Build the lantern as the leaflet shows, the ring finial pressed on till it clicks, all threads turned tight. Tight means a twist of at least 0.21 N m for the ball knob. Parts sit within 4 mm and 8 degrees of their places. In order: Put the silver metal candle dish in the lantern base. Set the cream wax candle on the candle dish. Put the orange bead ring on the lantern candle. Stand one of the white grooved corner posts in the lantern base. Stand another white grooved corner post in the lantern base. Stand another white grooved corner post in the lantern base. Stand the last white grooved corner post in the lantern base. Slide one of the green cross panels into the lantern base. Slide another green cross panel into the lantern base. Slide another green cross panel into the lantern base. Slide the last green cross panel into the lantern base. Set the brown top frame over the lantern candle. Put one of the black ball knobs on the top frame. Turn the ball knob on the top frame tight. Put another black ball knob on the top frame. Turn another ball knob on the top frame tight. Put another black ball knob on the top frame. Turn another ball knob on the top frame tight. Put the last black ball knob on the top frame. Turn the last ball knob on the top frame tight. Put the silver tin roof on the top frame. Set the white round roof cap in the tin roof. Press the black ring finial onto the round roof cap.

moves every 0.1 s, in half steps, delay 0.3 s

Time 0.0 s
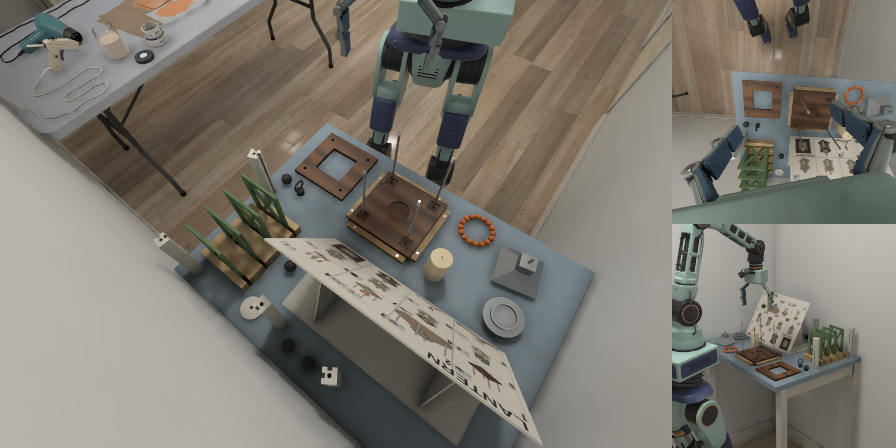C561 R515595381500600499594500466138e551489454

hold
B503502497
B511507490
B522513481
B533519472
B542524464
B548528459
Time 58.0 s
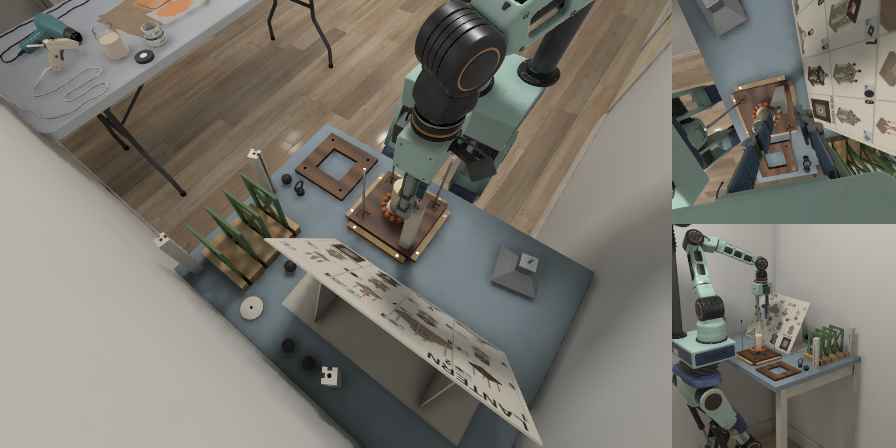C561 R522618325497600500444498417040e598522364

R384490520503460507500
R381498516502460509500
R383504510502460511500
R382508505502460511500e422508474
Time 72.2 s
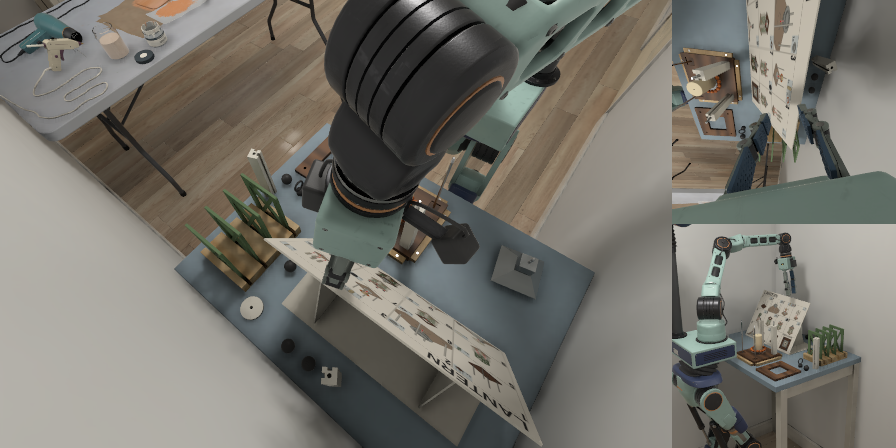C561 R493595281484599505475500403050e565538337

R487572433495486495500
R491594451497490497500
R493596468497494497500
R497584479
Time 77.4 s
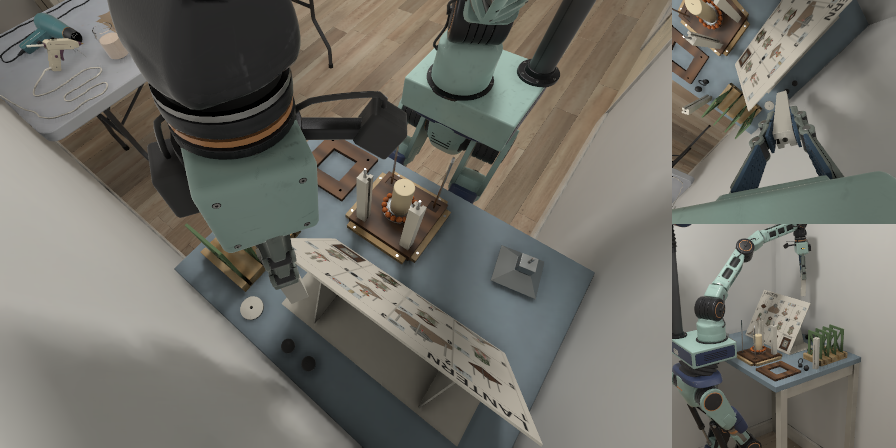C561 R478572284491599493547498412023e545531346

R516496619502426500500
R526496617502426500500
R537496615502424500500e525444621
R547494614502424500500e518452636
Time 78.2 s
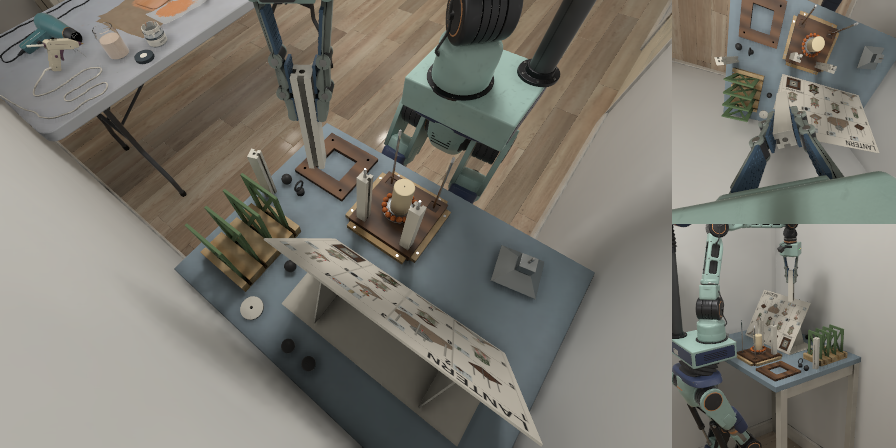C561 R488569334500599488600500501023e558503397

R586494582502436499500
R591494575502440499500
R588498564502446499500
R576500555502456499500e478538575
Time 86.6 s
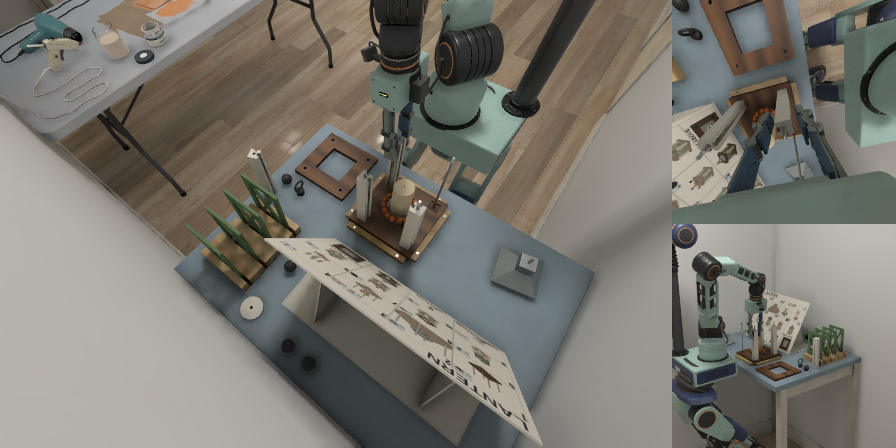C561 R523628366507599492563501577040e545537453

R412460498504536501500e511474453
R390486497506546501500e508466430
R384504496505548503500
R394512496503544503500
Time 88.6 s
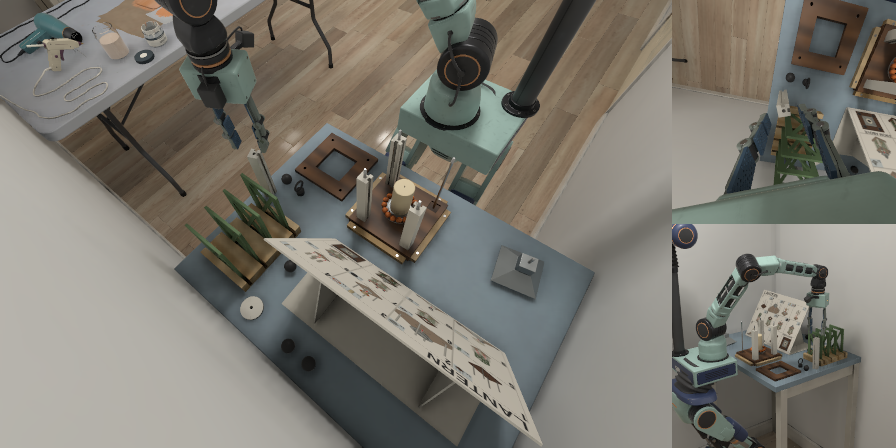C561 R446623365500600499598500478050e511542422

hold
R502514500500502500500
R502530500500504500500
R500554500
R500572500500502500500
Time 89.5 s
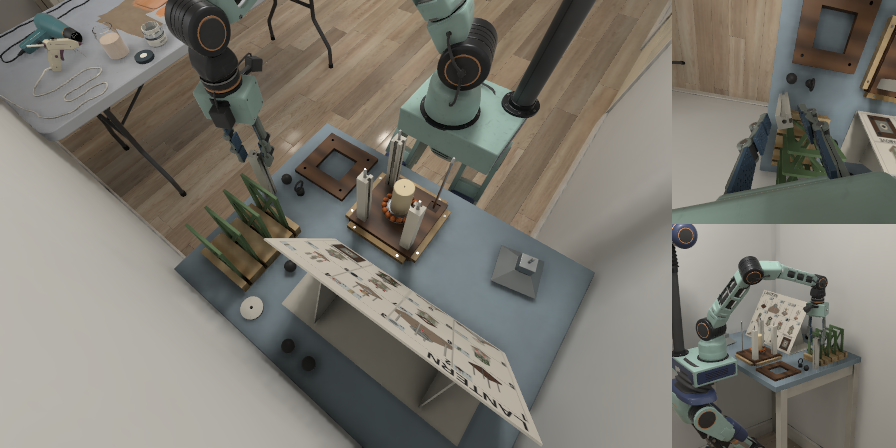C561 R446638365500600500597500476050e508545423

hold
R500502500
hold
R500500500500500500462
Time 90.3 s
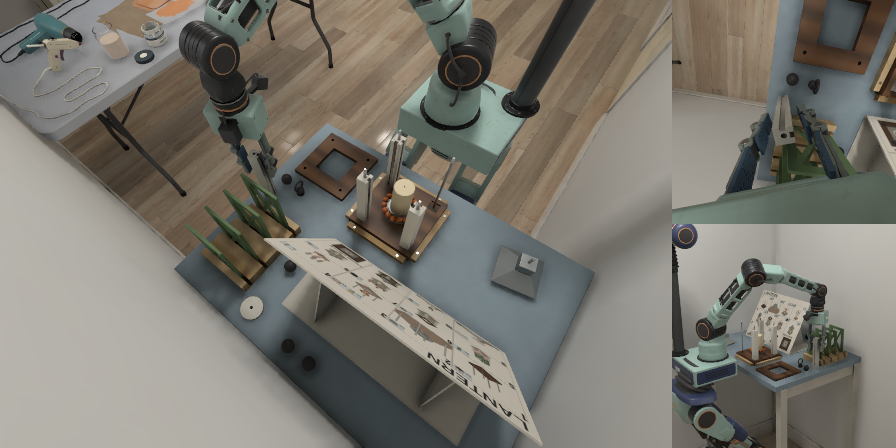C561 R446644365499600499597501476037e506546423

hold
hold
hold
R502488500500498500500
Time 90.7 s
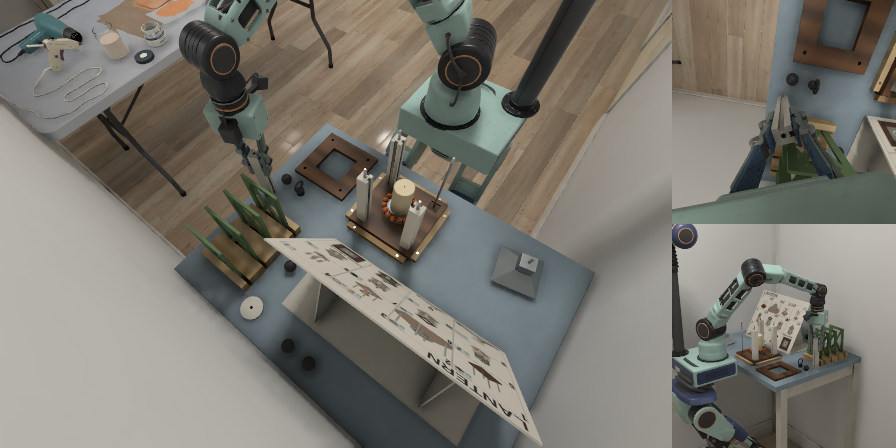C561 R446644365499600499597501476023e506546423

R508474500500494500500
R521452497500484500500
R539436493500472500500
R560426489502456500500
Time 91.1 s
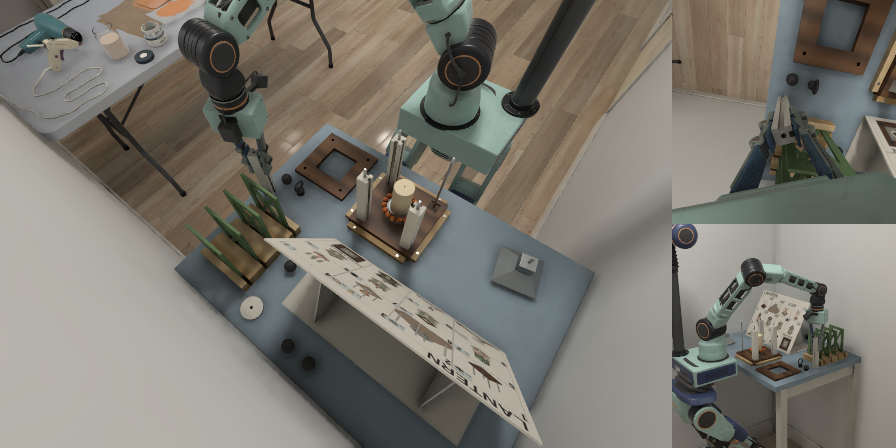C561 R446642365499600499598501478023e507545423

R579422486500440498500e564460507
R590424484500432498500
R596430485500428498500
R598434486501426496500
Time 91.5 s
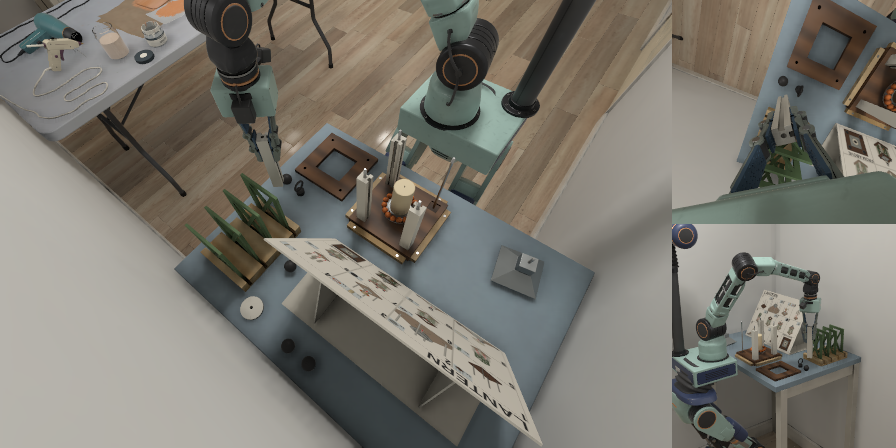C561 R459626362498600499599502510023e519537425

R600432484501424496500
R598434484503426497500e522502536
R598434484503424497500e498512543
R600438484501422496500e482518541
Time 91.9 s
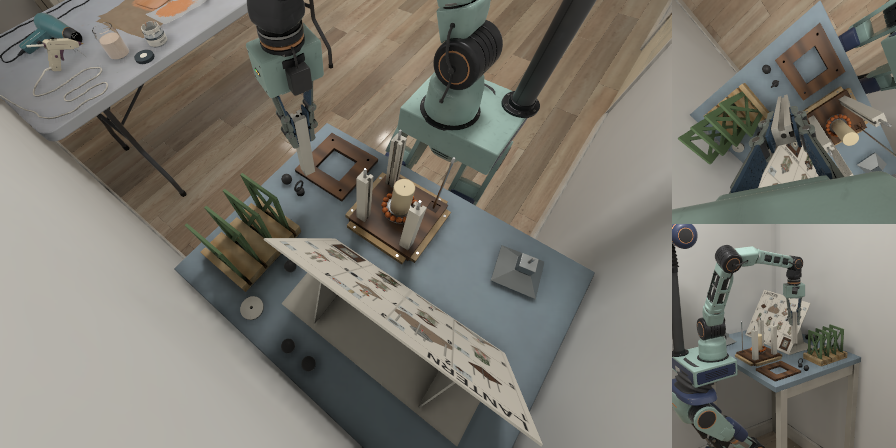C561 R480611358498600499579502561023e533532429

R600446484501424496500e474518531
R601458482501422496500e469520517
R603468481501420496500e466518506
R607474482500418498500e462516495
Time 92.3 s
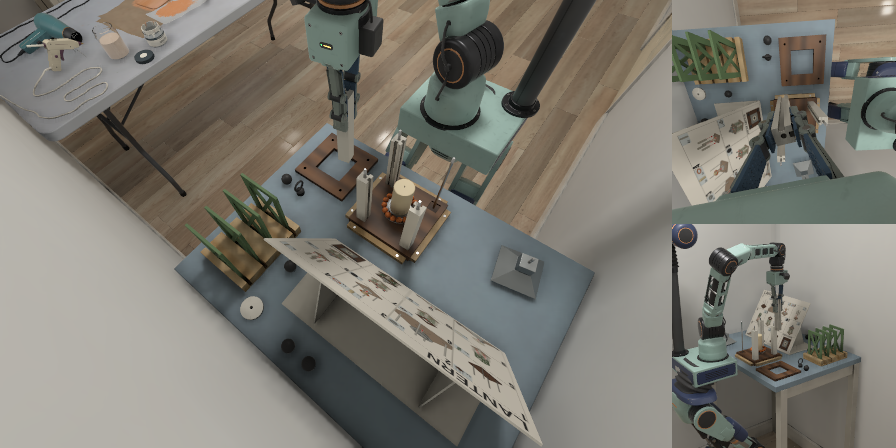C561 R502598355499600500532501595023e532535438

R607480482500418498500e460512485
R607484482501418496500e463508473
R603486481501420496500e468504462
R590492484501432496500e474504461
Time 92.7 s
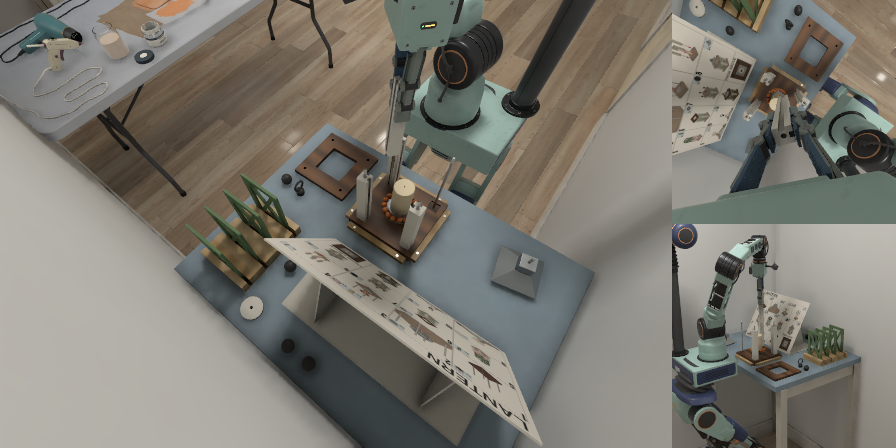C561 R525592351499600500472500596023e525538437

R571502488500446498500
R545506492499466498500
R524508495499482498500
hold
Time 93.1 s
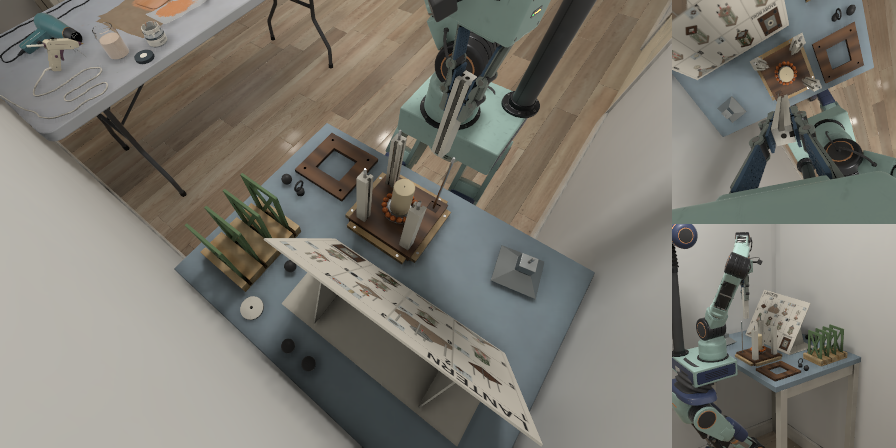C561 R545590347499600501428499570023e520538429

R502502499500498498500
hold
hold
hold
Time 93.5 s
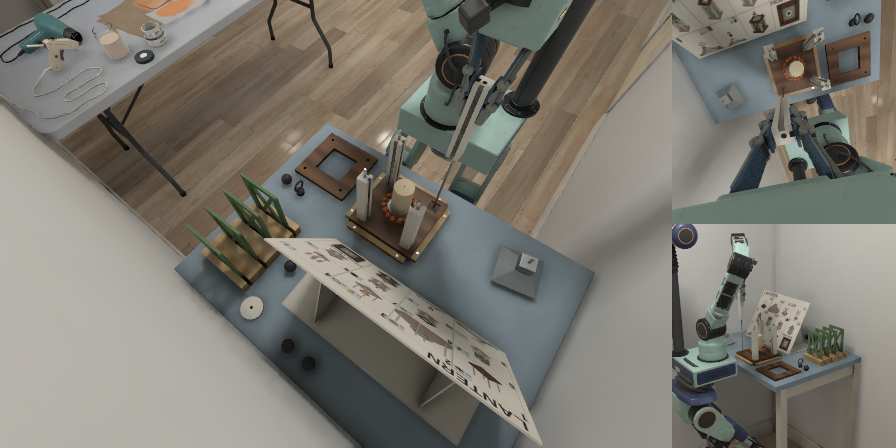C561 R548592347500600500423500563023e519538428

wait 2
R500504500
R500508500
R500508500498500500500
R500506502
R500506502
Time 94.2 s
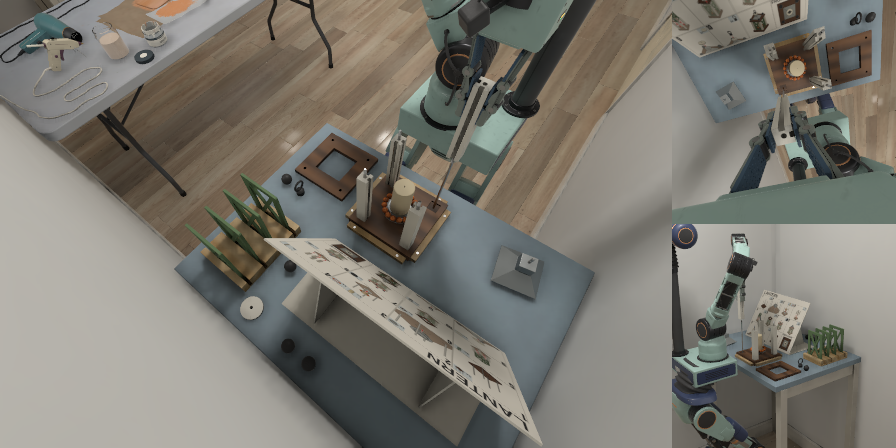C561 R548592347500600500423500563023e519538428

R500508500
R500506500
R500504500
hold
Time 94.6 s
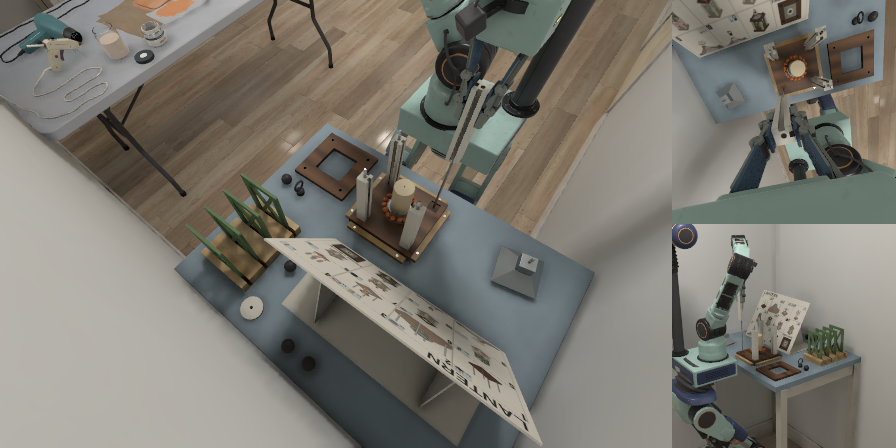C561 R548594347501600499423501563023e518539429

hold
hold
R500516500
R500536500
R498560500
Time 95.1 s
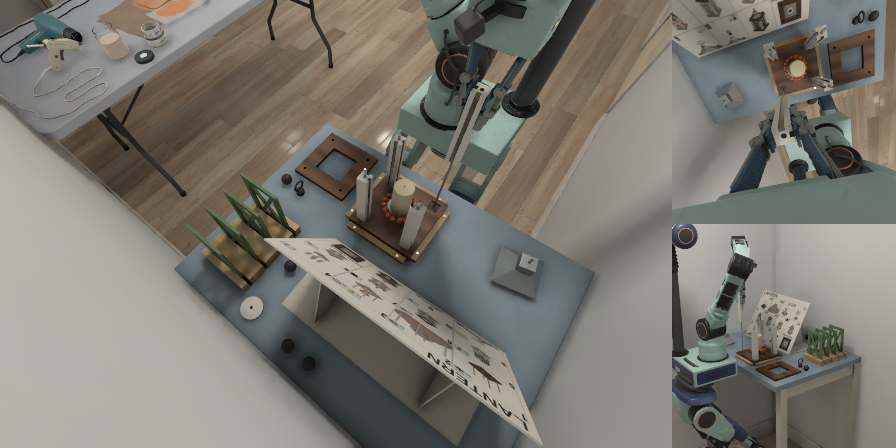C561 R548595347501600499423501563023e518539429

R500580500e489506502
R500590500e488506497
R500592500e493502494
R500590500e500498492
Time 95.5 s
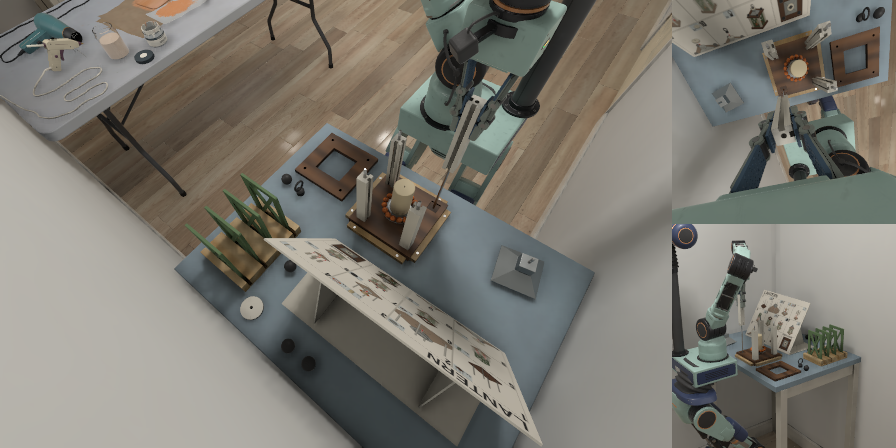C561 R548605347501600500423501563023e517540429

R500588502e503496488
R500578502499500498500e501498488
R501566502497500495500e498500489
R501544502497500495500e495504495
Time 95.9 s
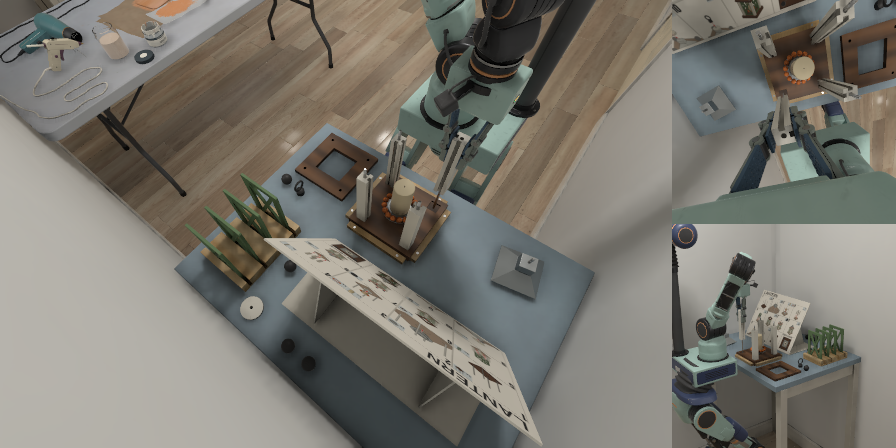C561 R548625347501600500423500564023e517539427

R501524502499500496500
R502512500499500496500
R502508500
R498506500501500496500
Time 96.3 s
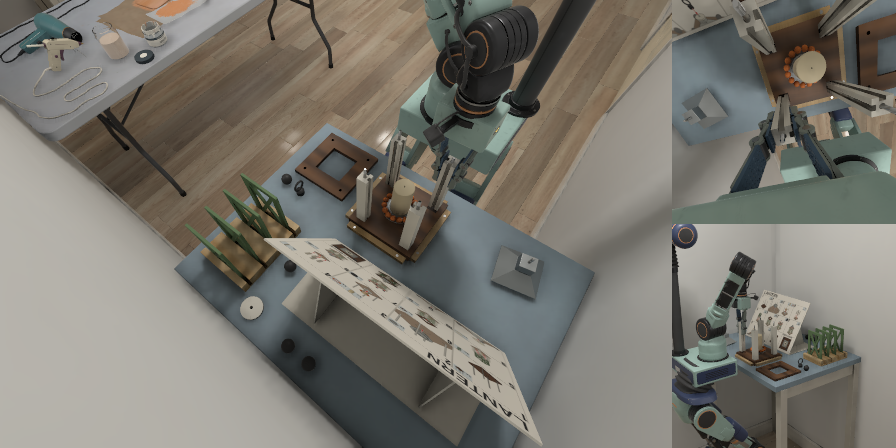C561 R548638347502600499423503564023e516539426

R494504499502500499500
R492504500504500501500
R492504500505500505500
R490504498503500507500
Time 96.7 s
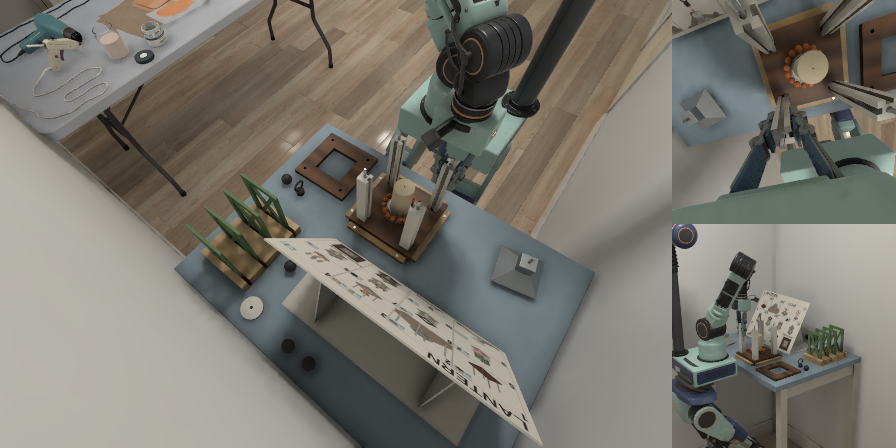C561 R548639347503600499423503564023e516539425

R493504494499500506500
R499508498
R502510500498500501500
R504510501
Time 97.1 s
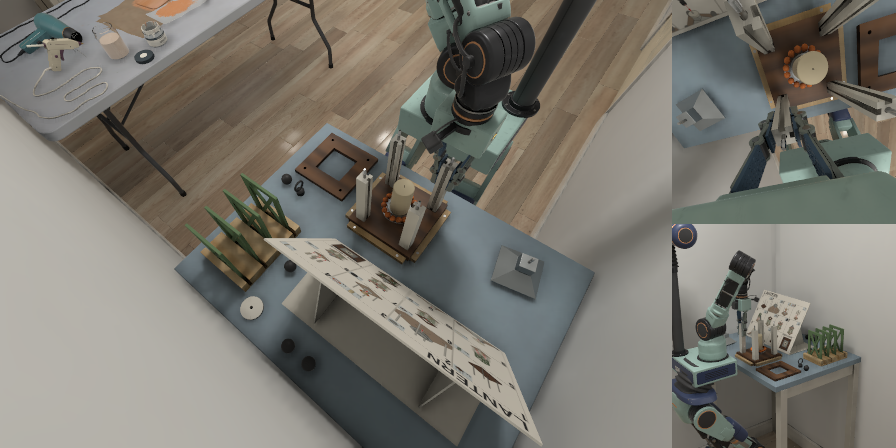C561 R547639347502600501423501563023e518538423

hold
hold
hold
R500502500500502500517
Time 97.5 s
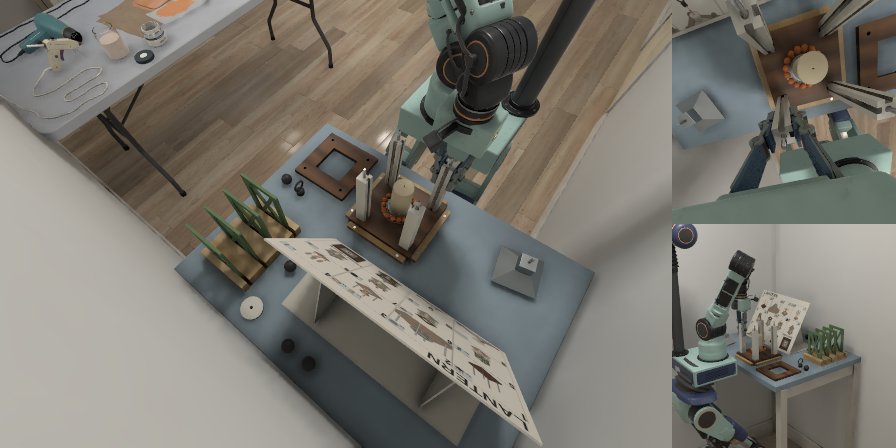C561 R548639347500600500423500563023e518538423

hold
hold
hold
hold
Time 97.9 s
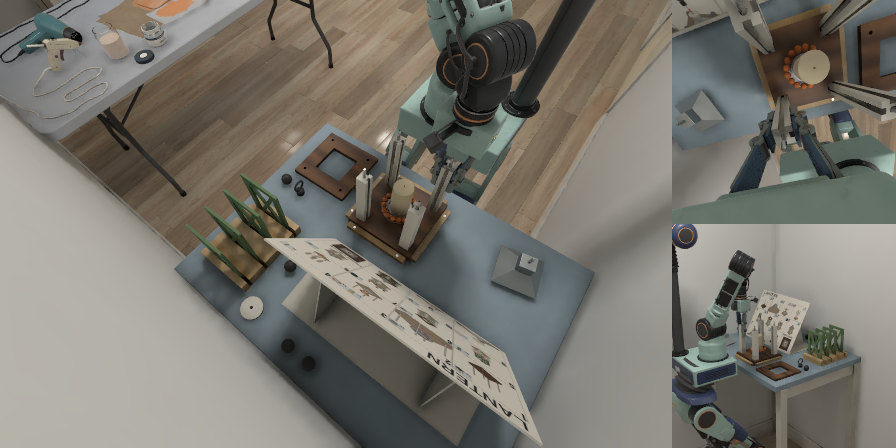C561 R548640347500600500423501564030e518537423

hold
R500486500
R500470500
R500446500
R498424500
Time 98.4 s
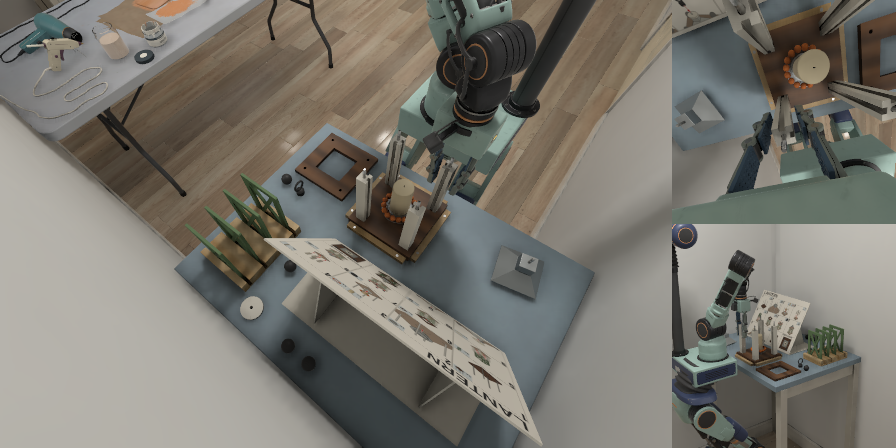C561 R548640347500600500423501564040e518538424

R496406501e490512518
R492400500502504500500e493508513
R474412498502512500500
R451432497500522502478
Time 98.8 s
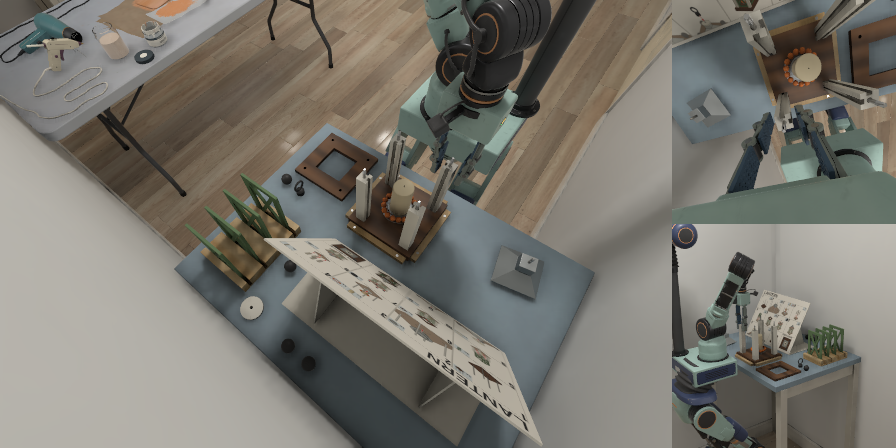C561 R548626347501600499423501564040e516540429

R423458496500536502500
R402480496500546502500
R388492495499552504500e518492512
R386496496499552504500e518490502
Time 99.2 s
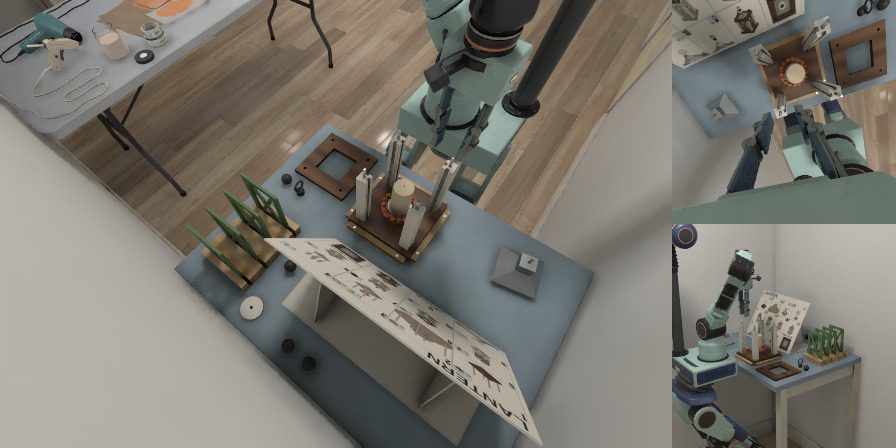C561 R540608346500600498432501573035e518540433

R382498495499554506500e523486491
R382498495501554506500e523482481
R384502494501554506500e517482469
R382506493499556506500e511484461
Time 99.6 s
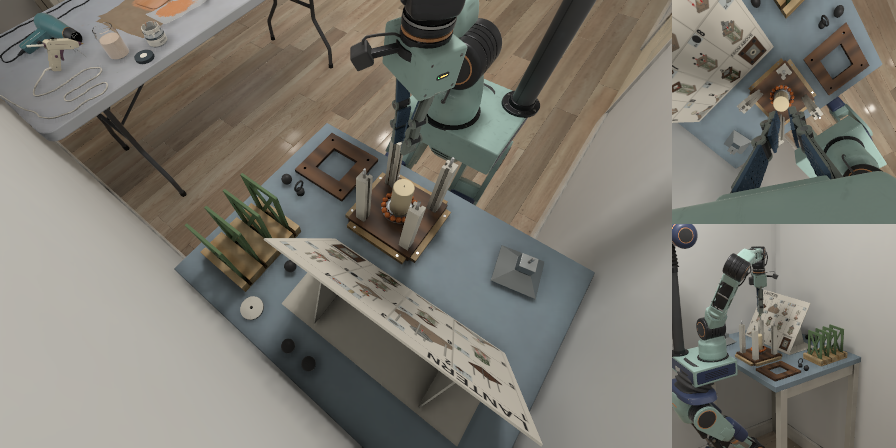C561 R515606346498600498464501593018e522538434

R382512493499554506500e500490457
R384518496501554506500e484500455
R384524494500554508500e467510455
R386526494500552508500
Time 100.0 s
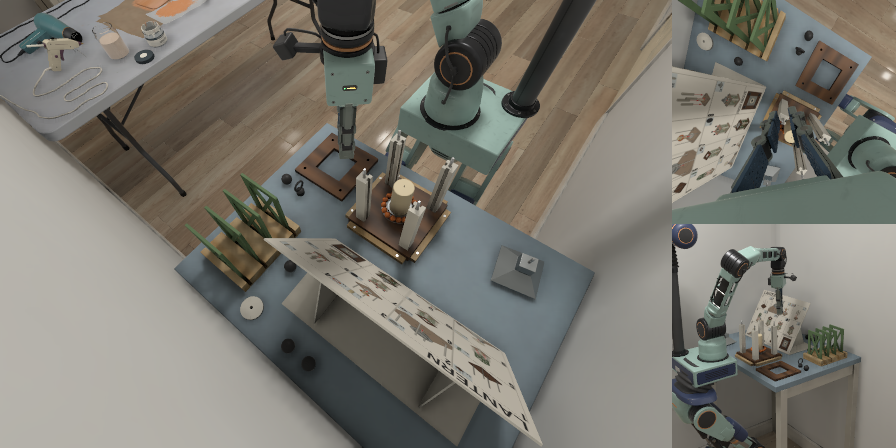C561 R490607345496600500505500600018e523536426

R390530495501550506500
R401536493501546506500
R425542495501534506500
R451544497501522504500
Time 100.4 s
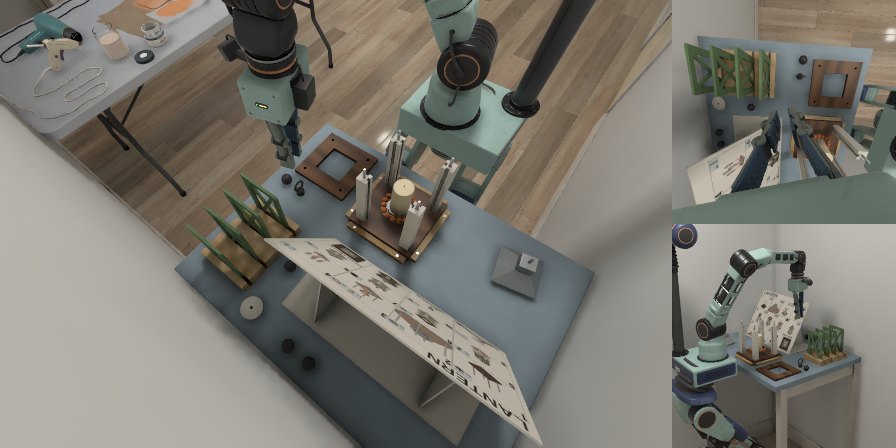C561 R468611344493600503539500592018e516538419

R474538498499512504500
R490528498
R500514500
hold
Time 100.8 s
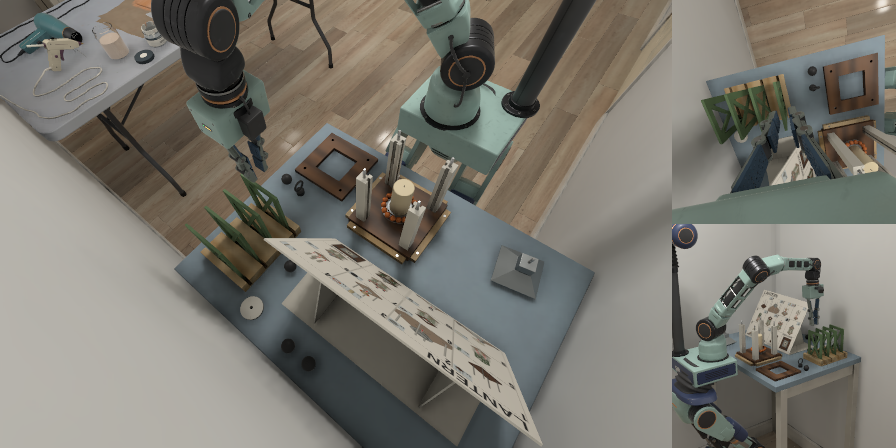C561 R451621343493600506563500578018e504546412

hold
hold
hold
R500512500
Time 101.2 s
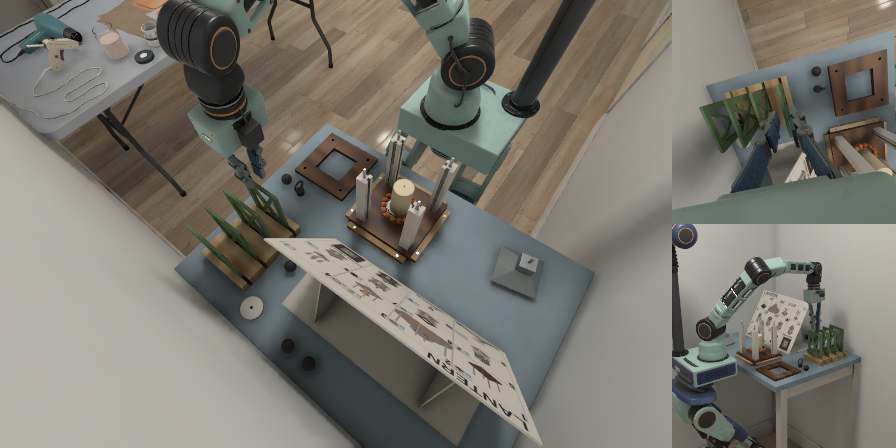C561 R450624343492599505563501578018e504546413

R500528500
R500552500
R500568500
R500576500e482516496
R500576500
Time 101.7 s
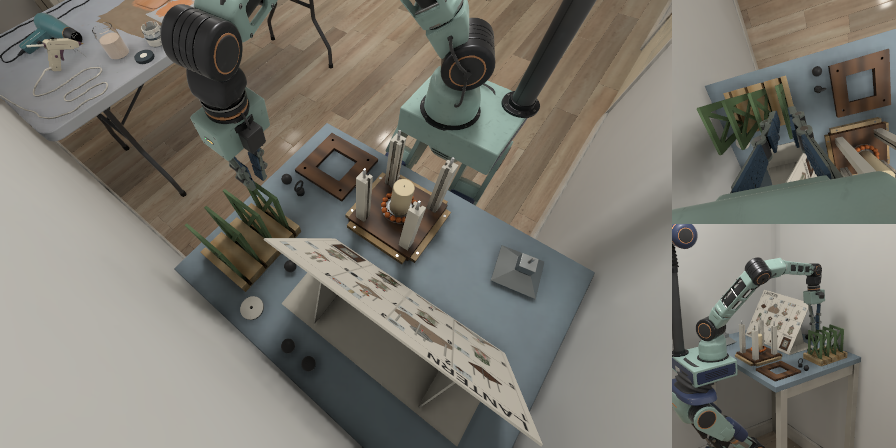C561 R450628343491599506563501577018e503548413

R500568498
R500556500
R500538500
R500520500
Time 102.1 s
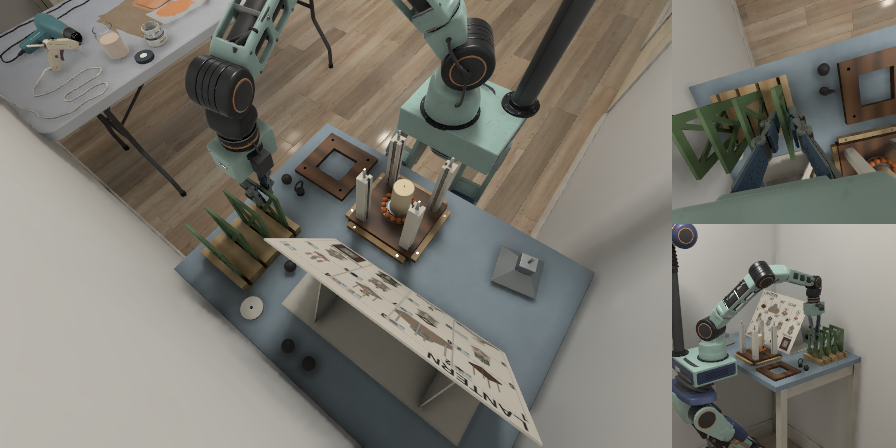C561 R450644343492599506563501578018e498552412

hold
hold
R500500500
R500500500500500500482
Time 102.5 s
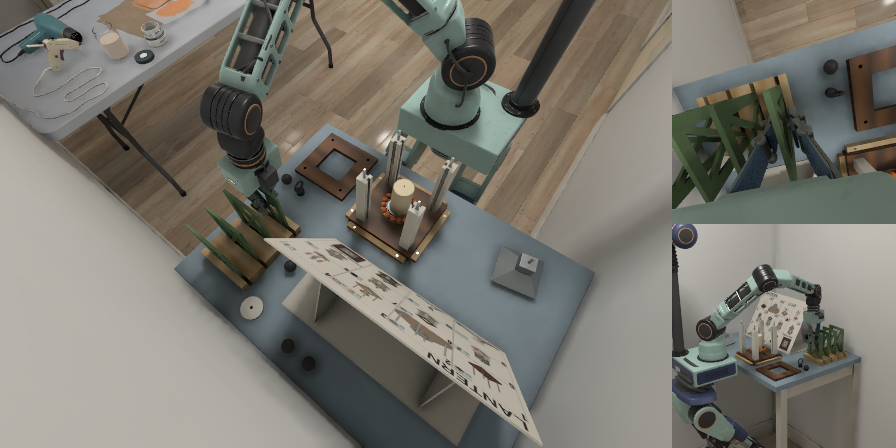C561 R450652343492599506563501577018e496554412

hold
hold
hold
hold
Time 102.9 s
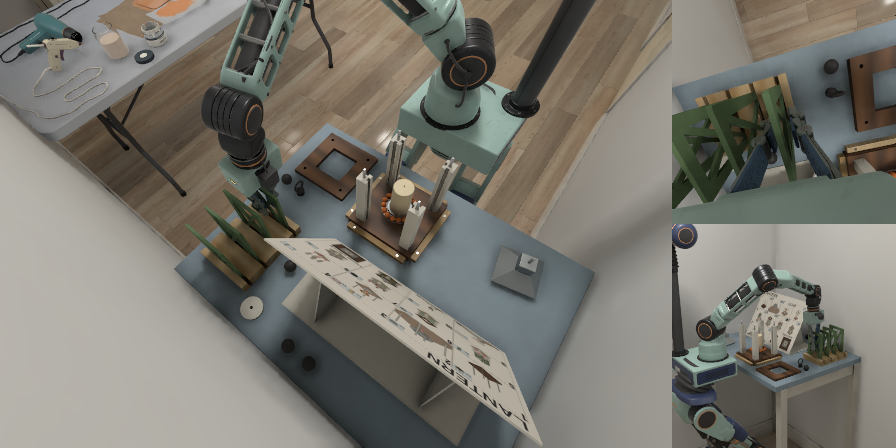C561 R450652343492599506563501577012e496554412

hold
hold
hold
R500488500
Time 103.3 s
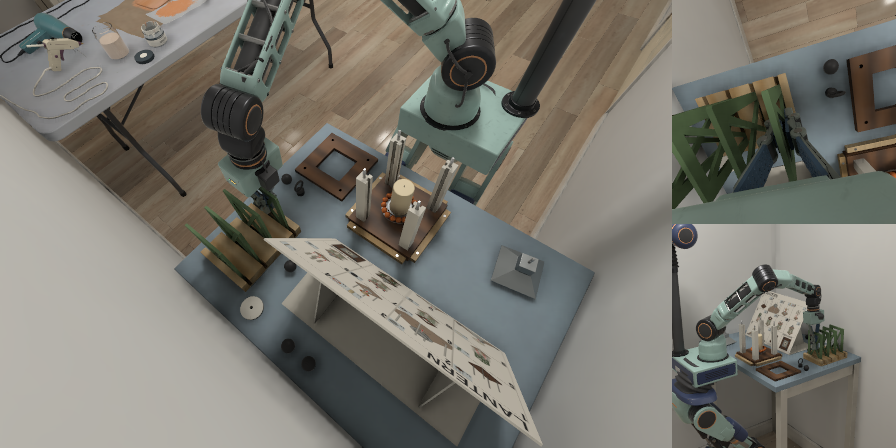C561 R450652343492599506563501577005e496554412

R500472500
R504446501
R510424502
R522408503e540462503
R534402504e549456503
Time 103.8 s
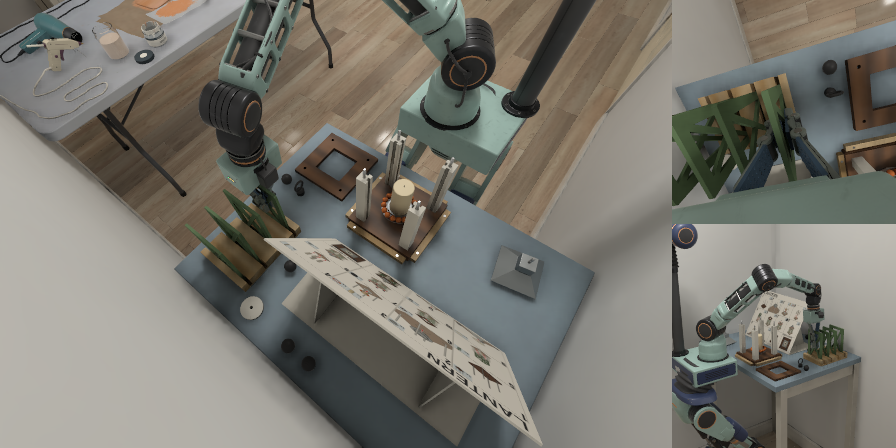C561 R450647343492599505563501578005e499552413

R548400507e556454507
R557402509e561456510
R563404511e566458509
R565404511e567462505
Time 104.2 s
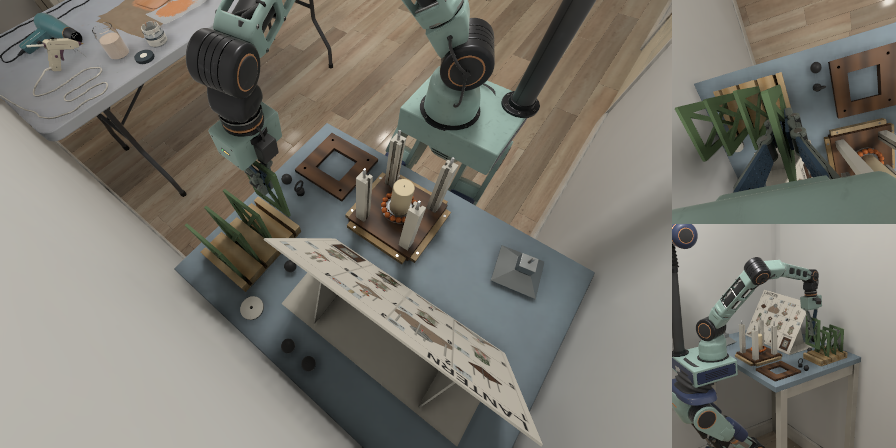C561 R456627344491599505563502578005e509542415

R565410511e567464503
R567414512e571466502
R575430513e578470502
R583448515
